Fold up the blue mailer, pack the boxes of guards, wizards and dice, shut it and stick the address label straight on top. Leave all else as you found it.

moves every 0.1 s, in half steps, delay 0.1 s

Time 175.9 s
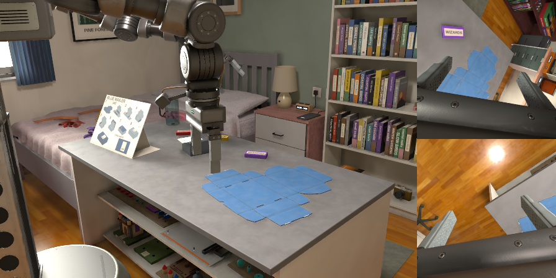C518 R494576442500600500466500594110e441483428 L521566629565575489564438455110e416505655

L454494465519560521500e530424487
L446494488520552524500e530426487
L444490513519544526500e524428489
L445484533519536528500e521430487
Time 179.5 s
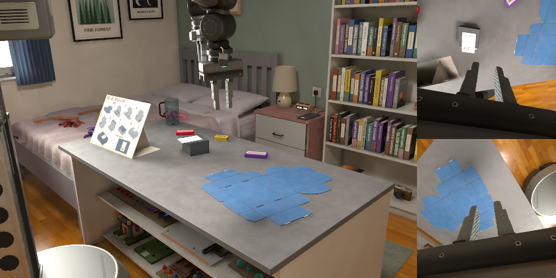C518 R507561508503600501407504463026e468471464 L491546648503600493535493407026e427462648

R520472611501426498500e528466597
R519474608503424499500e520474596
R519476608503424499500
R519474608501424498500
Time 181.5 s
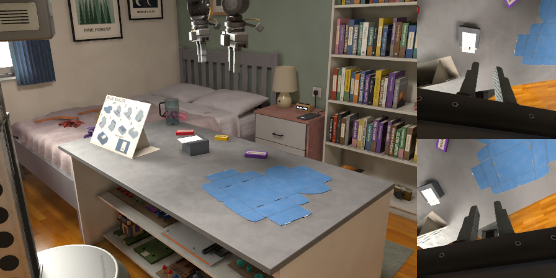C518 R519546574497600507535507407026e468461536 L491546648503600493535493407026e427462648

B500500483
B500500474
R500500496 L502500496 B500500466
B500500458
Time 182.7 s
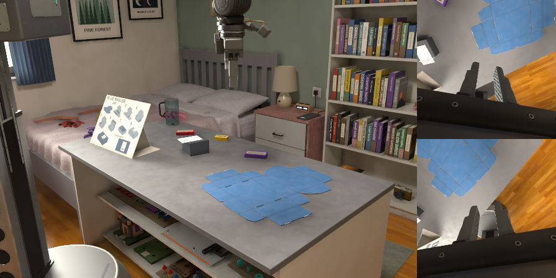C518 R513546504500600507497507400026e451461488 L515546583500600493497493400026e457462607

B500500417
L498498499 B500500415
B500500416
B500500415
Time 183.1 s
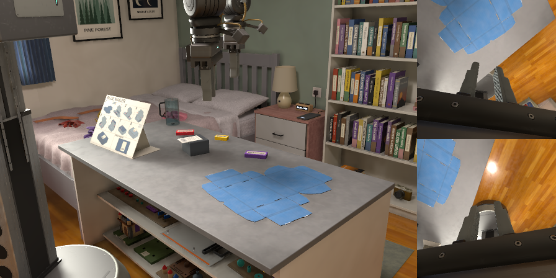C518 R495546463502600507472507404026e431461464 L517546540498600493472493404026e466463577

B500500417
B500500420
B500500424
B500500428
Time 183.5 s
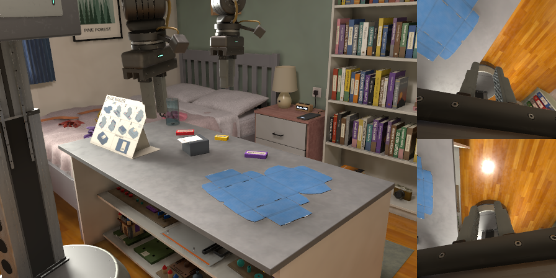C518 R468546428503600507450507414026e406461444 L508546497496600494450493414026e467463546

B500500433
B500500438
R501500503 B500500443
R501500503 L501498503 B500500451
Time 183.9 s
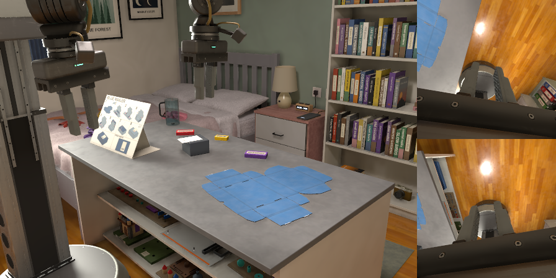C518 R439546406505600506433507426026e383461434 L493546465495600495433493426026e463463521

B500500457
B500500466
R503498503 B500500473
L503500503 B500500481
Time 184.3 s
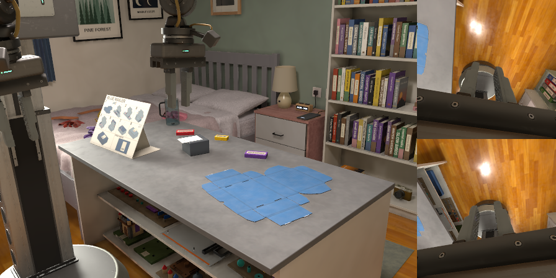C518 R419546394505600505424507435026e367461429 L480545446495600495424493435026e458462505

B500500490
R502500501 L503500503 B502500497
B507500500
B515500501
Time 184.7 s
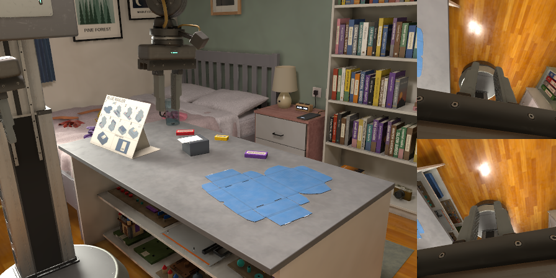C518 R414546392506600505422507438026e363461429 L476545441495600495422493438026e456462501

B523500501
B532500501
B539500500
B546500500
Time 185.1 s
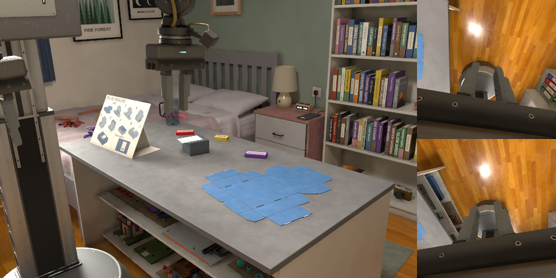C518 R419545385506600505422507438026e368461422 L482545435495600495422493438026e462462494

B552500501
B557500501
B560500501
B563500500
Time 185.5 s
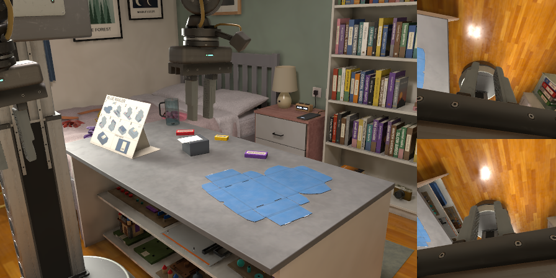C518 R433546368506600505422507438026e382461405 L495545418495600495422493438026e476462477

B565500501
B564500501
B563500501
B562500500
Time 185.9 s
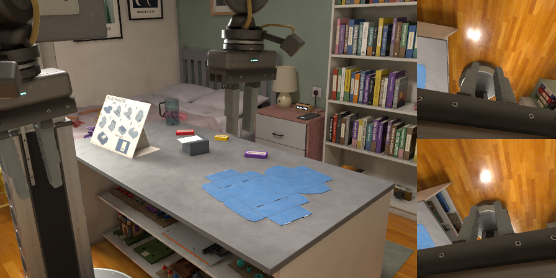C518 R450546346505600505422507438026e399461383 L512546396494600495422493438026e492462456

B560500500
B555500500
B549500501
B543500501
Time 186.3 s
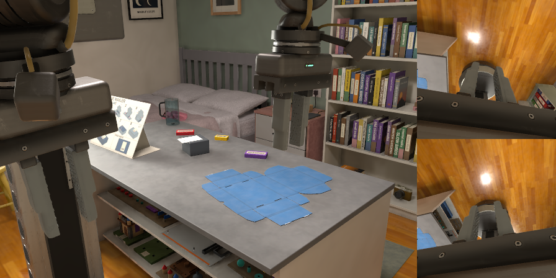C518 R466546326505600505422507438026e414461363 L528546376494600495422493438026e508462436

B536500500
B528500500
L497496503500500500500 B520500500
B512500500
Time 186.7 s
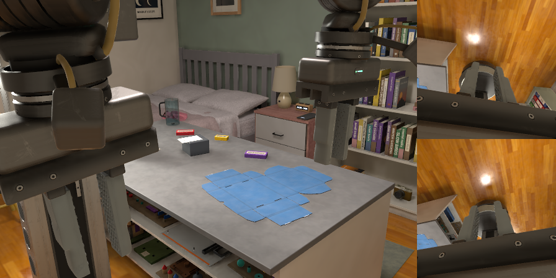C518 R476546314505600505422507437026e424461351 L538546364494600495422493437026e518462424

B504500501
B500500505
B499500513
L500498504 B500500521
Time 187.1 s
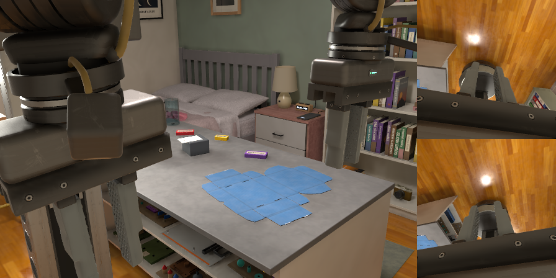C518 R478546312505600505423507437026e427461349 L540546362494600496423493437026e519463422

R506500502 B500500529
B500500535
L504502502 B500500542
B500500548
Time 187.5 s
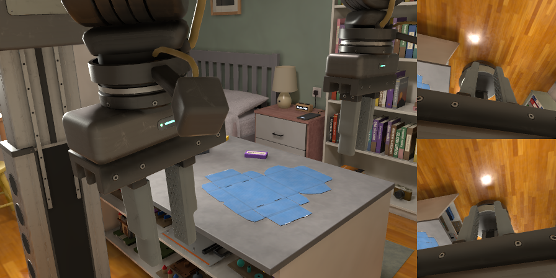C518 R491546318505600505428507431026e437461351 L549546373495600495428493431026e523462431

R499498502 L498498504 B500500555
R501498503 L500498504 B500500561
R503500503 L503500503500498500500 B500500566
B500500570
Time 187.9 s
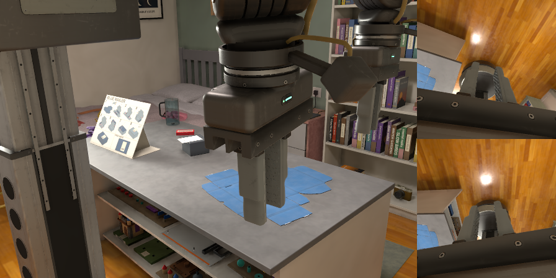C518 R515546334504600506440507421026e456461358 L563545398496600494440493421026e529462451

B500500574
R499498502 B500500577
L497498501 B500500582
B500500584
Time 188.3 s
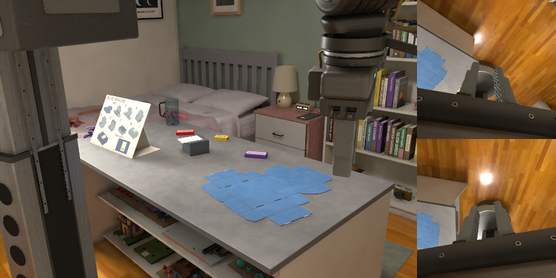C518 R543546362503600507458507409026e480461372 L576546434497600494459493409026e531462479

B500500585
B500500585
B500500586
L497498501 B500500585
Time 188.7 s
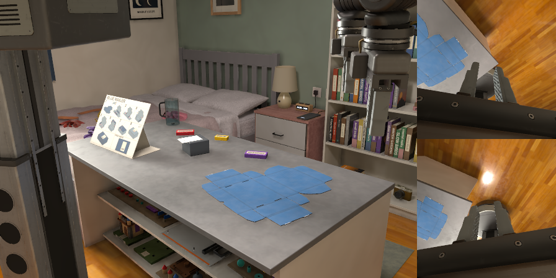C518 R567546400501600507482507402026e503462394 L580546478499600493483493402026e526462510

B500500585
B500500583
B500500579
B500500576
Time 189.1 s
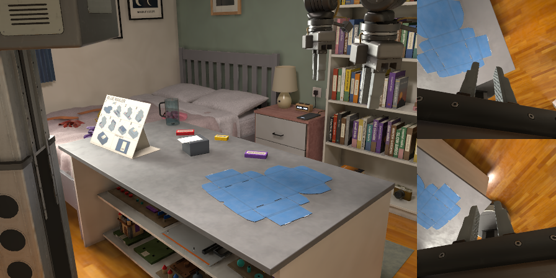C518 R580546442499600507507507401026e520462421 L574546522500600493508493401026e513462539

L499498497 B500500572
B500500568
B500500562
B500500558
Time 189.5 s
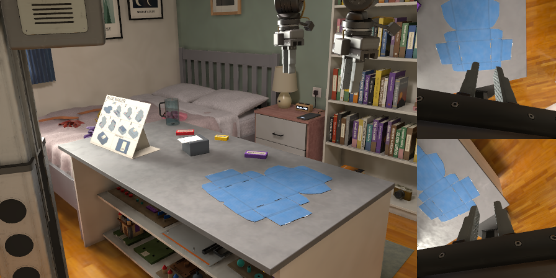C518 R582546481497600507528507404026e528462447 L560546557502600493529493405026e497462561

R501500498 L501500498 B500500552
B500500545
R499500497 B500500537
R500500496 L500498496 B500500531
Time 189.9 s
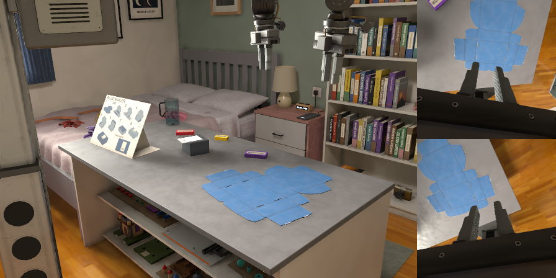C518 R579546509497600506543507410026e531462467 L545546580503600493544493410026e482462574

B500500524
L502498496 B500500517
R502500496 L503500497500502500500 B500500509
hold
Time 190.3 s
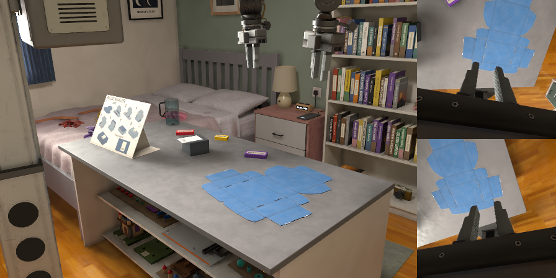C518 R576546521496600506550507413026e532461476 L536546590504600494550493414026e474462580

L501500498
hold
hold
hold
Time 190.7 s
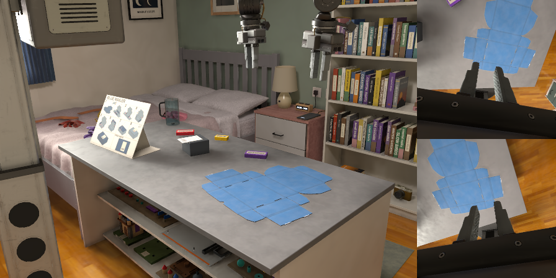C518 R576546522496600506550507414026e532461477 L536546590503600494550493414026e474463579

hold
R500504500 L500504500
R501510498e500510500 L501510498e500510500
R501518498e500520500 L501518498e500520500
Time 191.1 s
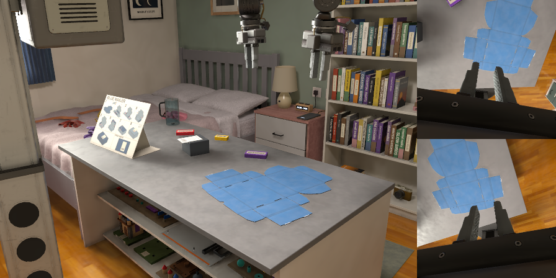C518 R576546522496600506550507414026e532462477 L536546591504600494550493414026e474463579

R500526500e501526498 L500526500e500528500
R499532502e500532500 L500532500e500534500
R500540500e500540500 L500540500e500540500
R498548499e500548500 L498548499e500548500
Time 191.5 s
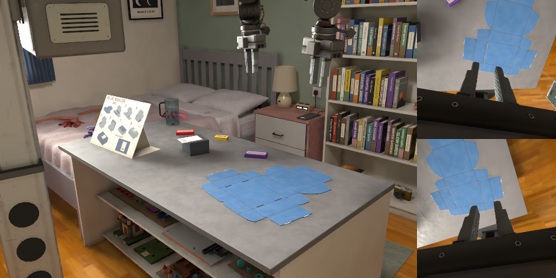C518 R576551522496600506550507414026e532466476 L536551591504600494550493414026e474468579

R500554500e499552502 L500554500e500550500
R500556500e499552502 L500556500e500552500
R500552500e500550500 L500552500e500550500
R500548500e500548500 L500548500e500548500
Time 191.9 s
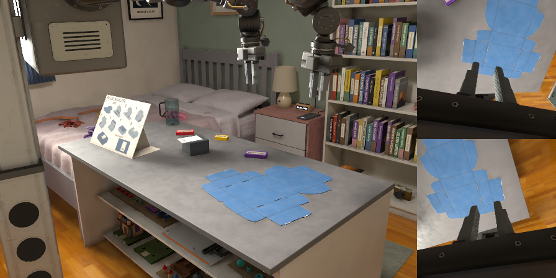C518 R576562522496600506550507414026e532477477 L536561591503600494550493414026e474478579

R500546500e500548500 L500546500e500548500
R500544500e500546500 L498544499e500546500
R500542500e500542500 L500542500e500544500
R500542500e500544500 L500544500e500544500
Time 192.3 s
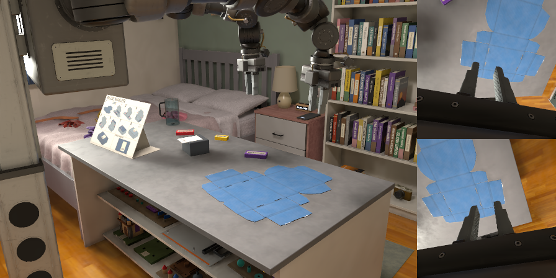C518 R576571522496600506550507414026e532486477 L536571590504600494550493414026e474487579

R500546500e500546500 L500546500e500546500
R500544500e500546500 L498544499e500546500
R498542499e500544500 L500542500e500544500
R498544499e500544500 L500544500e500544500
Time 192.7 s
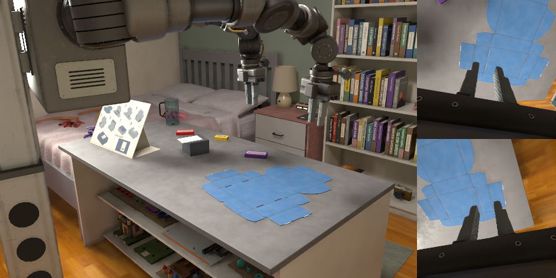C518 R576580522496600506550507414026e532495477 L536580591503600494550493414026e474496579

R498542499e500542500 L500542500e500542500
R500540500e500540500 L500540500e499540502
R500542500e500544500 L500544500e500544500
R500544500e500544500 L498544499e500546500
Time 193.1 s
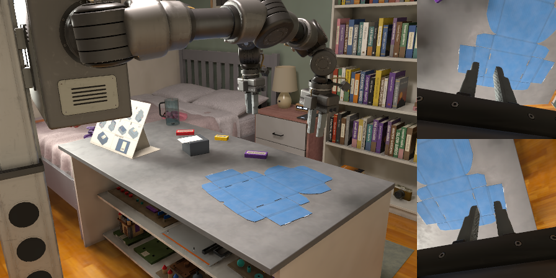C518 R576589522496600506550507414026e532504477 L536589591504600494550493414026e474505579

R500544500e500542500 L500544500e500544500
R500542500e500542500 L500542500e499542502
R500544500e500546500 L500544500e500544500
R500546500e500548500 L498546499e500548500
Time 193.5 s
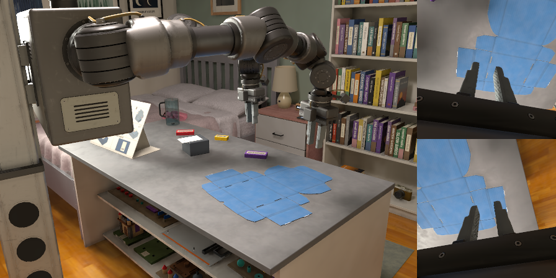C518 R576598522496600506550507414026e532513477 L536598591504600494550493414026e474514579

R500544500e500544500 L500544500e500544500
R500544500e500544500 L500544500e500544500
R500544500e500546500 L500544500e500546500
R498548499e500548500 L500548500e500550500
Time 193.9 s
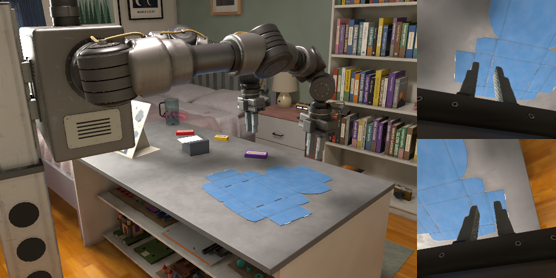C518 R576607522496600506550507414026e532522477 L536607591504600494550493414026e474523579

R500546500e500546500 L500546500e500546500
R500544500e500544500 L500544500e500542500
R500542500e500542500 L498542499e500542500
R498540499e500540500 L498540499e500540500
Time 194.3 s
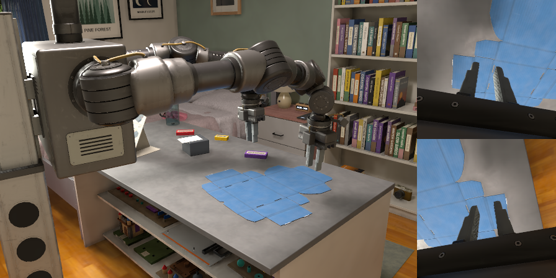C518 R576616522496600506550507414026e532531477 L536616591504600494550493414026e474532579

R500534500e500534500 L500534500e500534500
R500534500e500534500 L500534500e500534500
R500534500e500534500 L500534500e500536500
R500536500e500538500 L500536500e500538500
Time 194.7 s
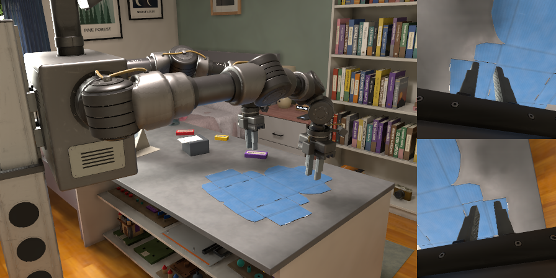C518 R576624522496600506550507414026e532538477 L536623591504600494550493414026e474540579

R500536500e501538498 L500536500e499538502
R500532500e501538498 L500532500e499536502
R500526500e501530498 L500526500e499530502
R500518500e500520500 L500518500e500520500
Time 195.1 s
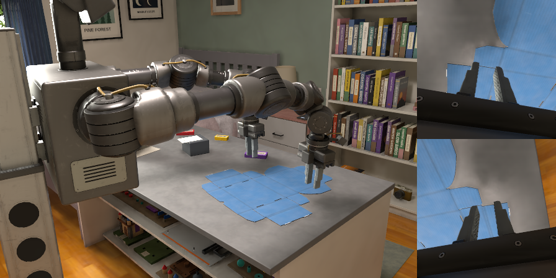C518 R576631522496600506550507414026e532546476 L536631591504600494550493414026e474547579

R498510499e500510500 Le500510500
hold
L498502499
hold
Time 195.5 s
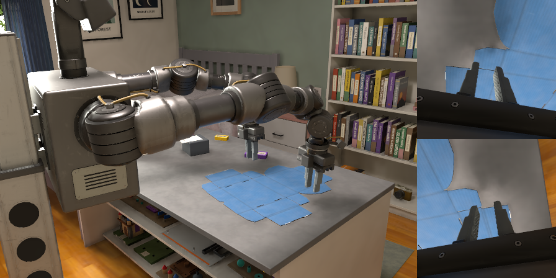C518 R576633522496600506550507414026e532549476 L536633590504600494550493414026e474550579

hold
hold
R488526512500498500500 L484526513500498500500
R479552524500496500500 L469552522500496500500
